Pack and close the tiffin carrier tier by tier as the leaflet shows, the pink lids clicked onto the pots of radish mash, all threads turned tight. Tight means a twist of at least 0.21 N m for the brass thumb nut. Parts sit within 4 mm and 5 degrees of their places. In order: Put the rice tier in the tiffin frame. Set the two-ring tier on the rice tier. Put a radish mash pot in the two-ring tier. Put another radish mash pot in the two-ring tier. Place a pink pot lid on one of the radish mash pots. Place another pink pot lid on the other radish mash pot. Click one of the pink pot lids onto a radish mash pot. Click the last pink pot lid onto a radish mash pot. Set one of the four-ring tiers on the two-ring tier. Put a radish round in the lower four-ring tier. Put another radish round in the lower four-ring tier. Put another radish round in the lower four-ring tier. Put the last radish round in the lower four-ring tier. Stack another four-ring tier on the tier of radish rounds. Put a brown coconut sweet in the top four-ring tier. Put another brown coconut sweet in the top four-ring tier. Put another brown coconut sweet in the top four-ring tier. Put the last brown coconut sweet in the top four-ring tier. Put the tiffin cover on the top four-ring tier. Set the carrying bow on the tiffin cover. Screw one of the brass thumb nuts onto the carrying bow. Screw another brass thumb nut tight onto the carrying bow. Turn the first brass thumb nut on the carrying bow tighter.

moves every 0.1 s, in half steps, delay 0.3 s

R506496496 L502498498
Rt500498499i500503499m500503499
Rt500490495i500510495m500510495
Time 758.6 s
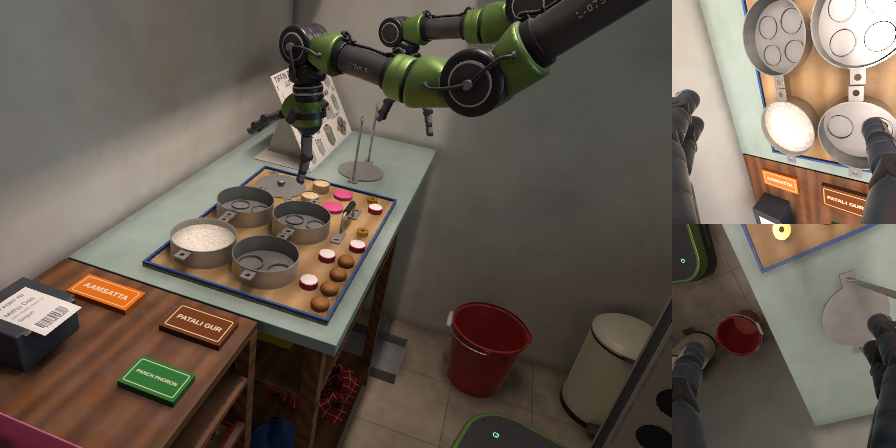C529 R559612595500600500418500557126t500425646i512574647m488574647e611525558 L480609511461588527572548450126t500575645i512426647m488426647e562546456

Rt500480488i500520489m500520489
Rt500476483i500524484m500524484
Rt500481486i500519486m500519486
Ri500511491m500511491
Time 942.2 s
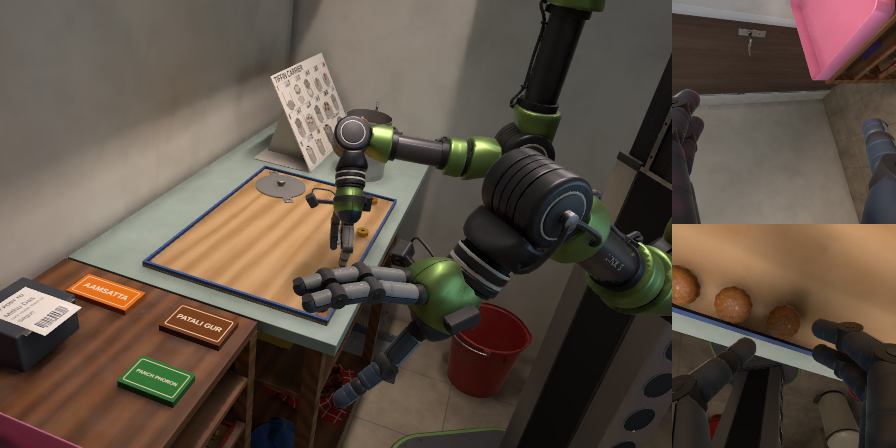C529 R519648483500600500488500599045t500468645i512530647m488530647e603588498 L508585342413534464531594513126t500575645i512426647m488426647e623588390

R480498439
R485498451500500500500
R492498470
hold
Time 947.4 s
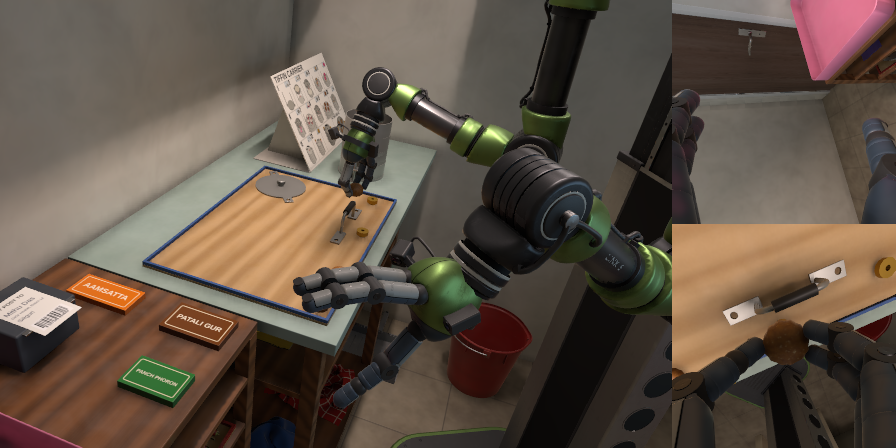C529 R526632533507598520558480579030t500476645i512523646m488524647e607588494 L508585342413534464531594513126t500575645i512426647m488426647e623588390

R522456633512538491500
R522454633512536491500
R522454633512534491500
R524454633512532491500
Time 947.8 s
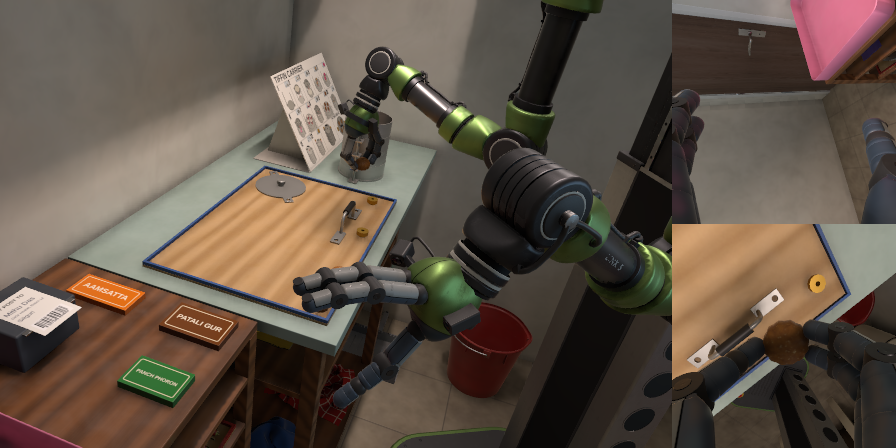C529 R529625552515596523573474563030t500476645i512523646m488524647e599588499 L508585342413534464531594513126t500575645i512426647m488426647e623588390

R524454631512532491500
R524454631511528489500
R522454631511526489500
R522454631509524489500
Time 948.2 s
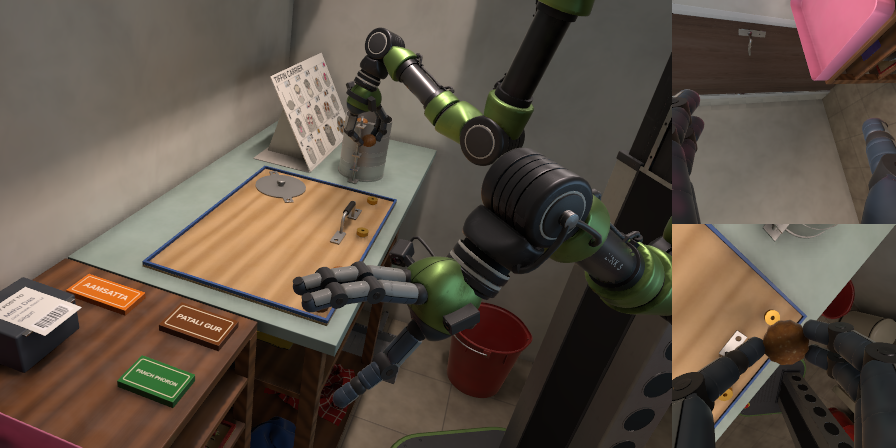C529 R533617577525594525583466543030t500476645i512523646m488524647e590587509 L508585342413534464531594513126t500575645i512426647m488426647e623588390

R524458631509524489500
R524474633509522489500
R524492633509522489500
R524508627507518490500
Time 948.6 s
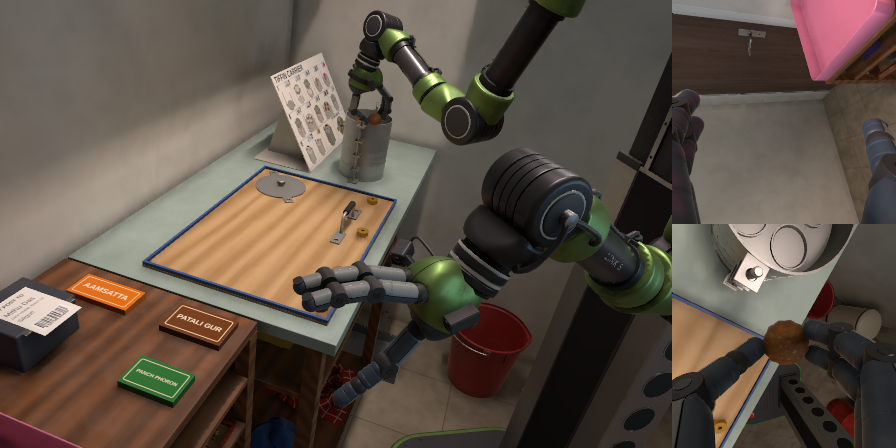C529 R537609599535590525587459528030t500476645i512523646m488524647e582582523 L508585342413534464531594513126t500575645i512426647m488426647e623588390

R523516617508516492500
R518518593506512494500
R514514565506508496500
R508508536
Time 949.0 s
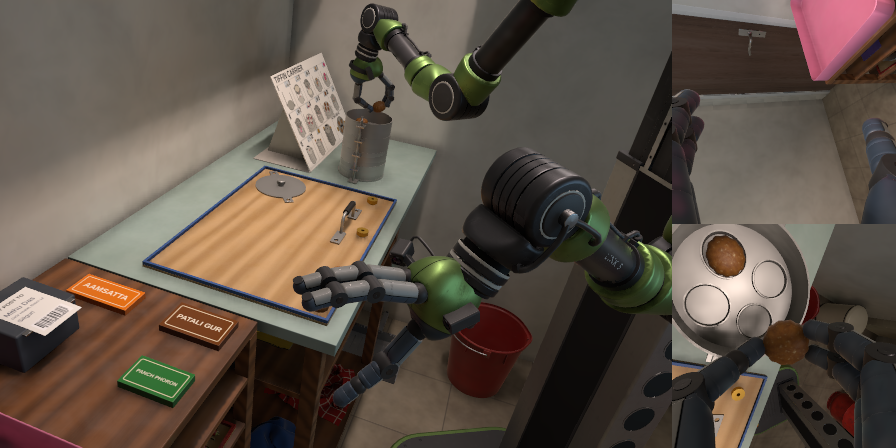C529 R541609622544587523586452515030t500476645i512523646m488524647e576575538 L508585342413534464531594513126t500575645i512426647m488426647e623588390

R505502516
R502498504502500500500
hold
R502498498
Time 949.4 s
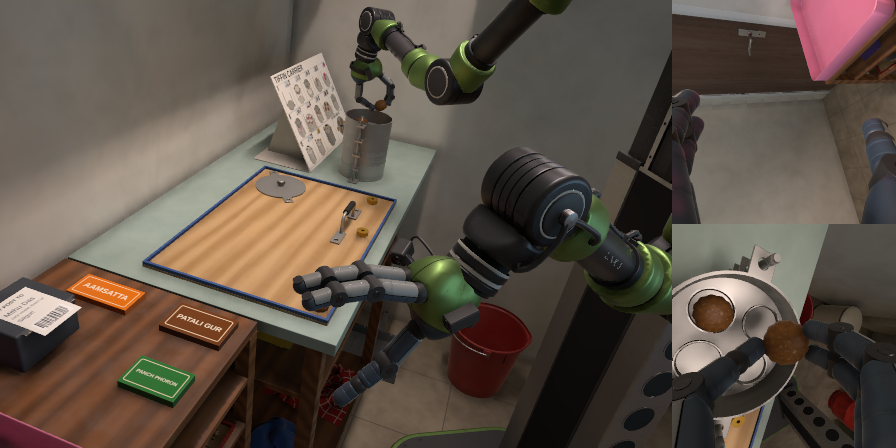C529 R543611633548585523586449510030t500476645i512523646m488524647e573569547 L508585342413534464531594513126t500575645i512426647m488426647e623588390

hold
hold
hold
R504498496
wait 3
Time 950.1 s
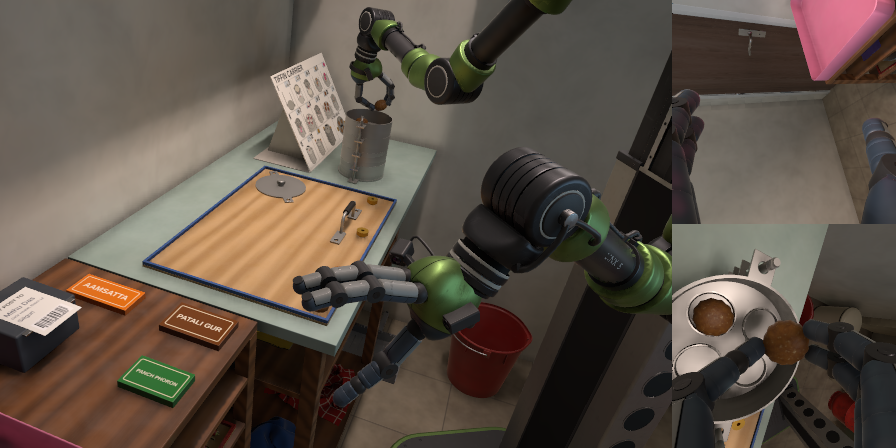C529 R543611633548585524586449510030t500476645i512523646m488524647e573569547 L508585342413534464531594513126t500575645i512426647m488426647e623588390

R502510498
R500524498
R500544498
R500556498
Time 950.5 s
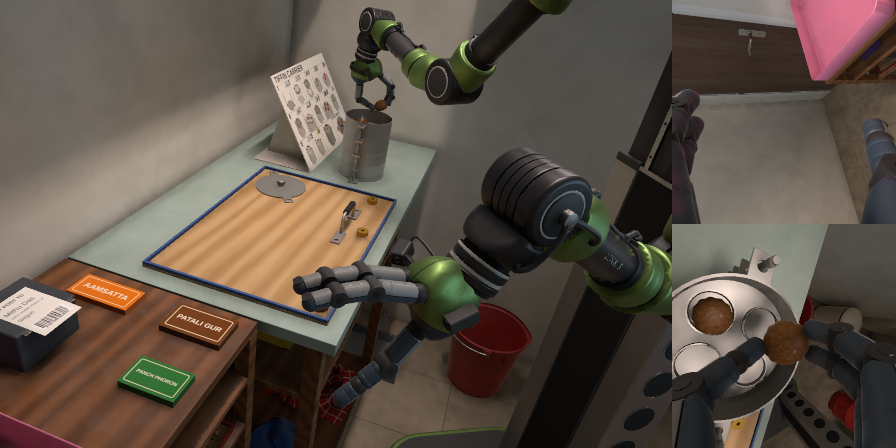C529 R543611633548585524586449510030t500476645i512523646m488524647e573569547 L508585342413534464531594513126t500575645i512426647m488426647e623588390

R500554498
R502544498
R502530498
R502520498t500506498i500495499m500495499
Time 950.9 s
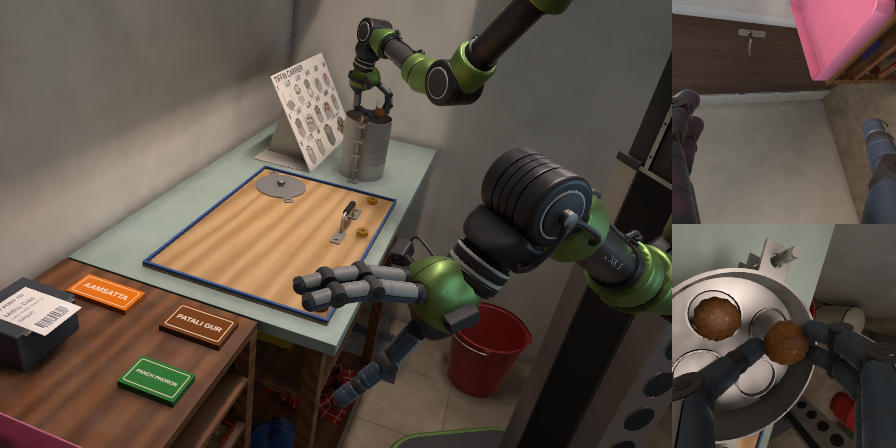C529 R543619633548585523585449510030t500476645i512523646m488524647e573570546 L508585342413534464531594513126t500575645i512426647m488426647e623588390

R502510498t500502500i500498500m500498500
Rt500499500i500501500m500501500
Rt500498500i500502500m500502500
Rt500497500i500502500m500502500
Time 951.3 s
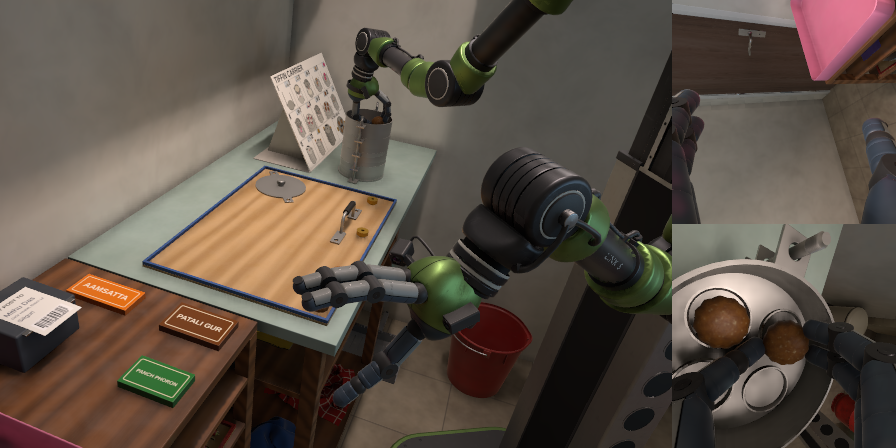C529 R543624633548585523586449510030t500476645i512523646m488524647e574570546 L508585342413534464531594513126t500575645i512426647m488426647e623588390

hold
hold
Rt500496501
Rt500495501
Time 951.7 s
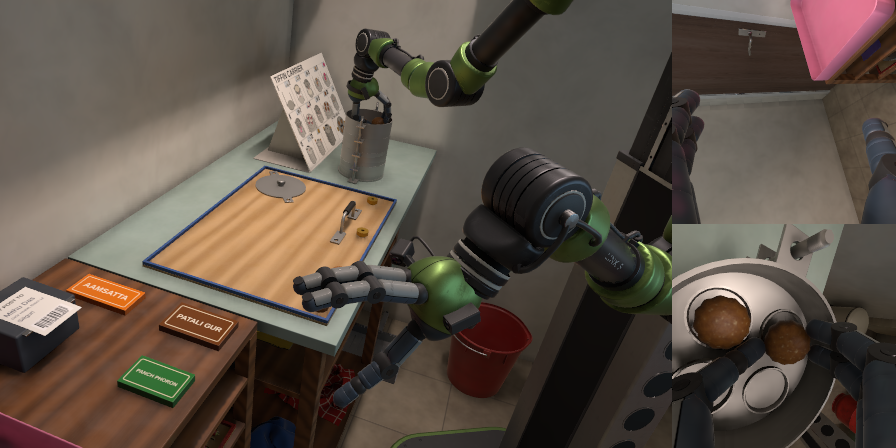C529 R543624633548585524586449510033t500476644i512526647m488527647e574570546 L508585342413534464531594513126t500575645i512426647m488426647e623588390

hold
Rt500494501
hold
Rt500494501
Rt500494501
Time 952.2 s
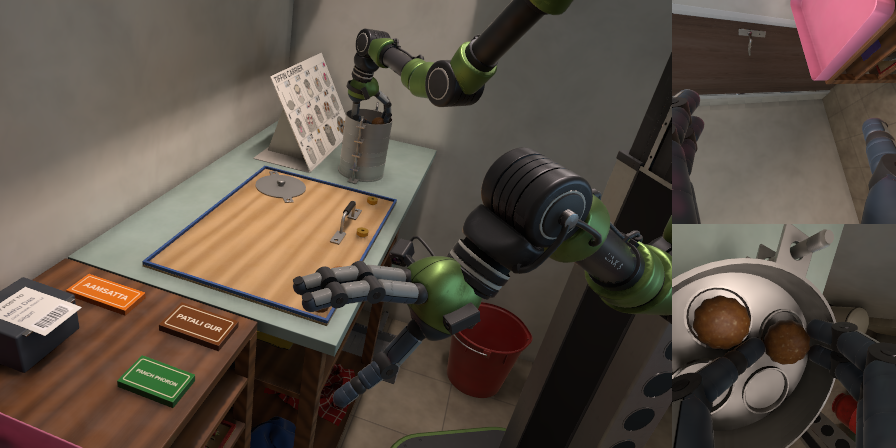C529 R543624633548585524586449510034t500476644i512526647m488527647e574570546 L508585342413534464531594513126t500575645i512426647m488426647e623588390

Rt500494501
R502492498
R502476498t500493502
R501454488t500490502i500503500m500504500
R498430472500498502500t500495501i500504500
R495420446498494504500t500500499
